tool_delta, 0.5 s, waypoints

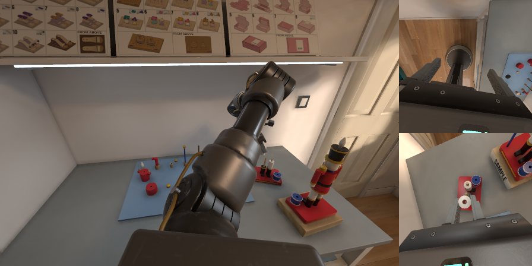R 331 443 662, 52 85 2, 3 0 -100, 24. L -403 132 -33, 0 100 0, 9 0 100, 110. Base. Head -85 28. Camera 636, 0 47 88, 100 0 0

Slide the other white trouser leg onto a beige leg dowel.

R492500510500501500476 L501500501 B501500500
